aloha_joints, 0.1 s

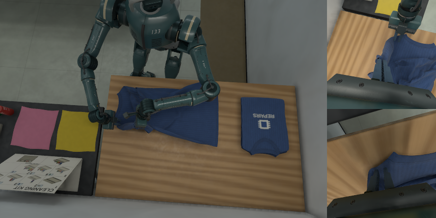R joints 73 9 -79 45 -86 77 -76, 578 -31 797, -11 36 -92, -95 -30 0, 14. L joints 93 38 -87 95 83 -70 -10, 557 108 966, 35 -26 -90, -89 -40 -23, 3. Torso joints 343. Base. Camera 646 311 2018, -20 -9 -98, -36 93 -1
[1.614, 0.659, -1.522, 1.657, 1.450, -1.225, -0.171, 0.03, 1.270, 0.164, -1.384, 0.778, -1.494, 1.347, -1.333, 0.12, 0.343, 0.000, 0.000, 0.000]

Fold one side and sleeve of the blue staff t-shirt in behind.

[1.621, 0.675, -1.523, 1.766, 1.446, -1.260, -0.192, 0.00, 1.266, 0.161, -1.386, 0.772, -1.495, 1.344, -1.336, 0.12, 0.343, 0.000, 0.000, 0.000]
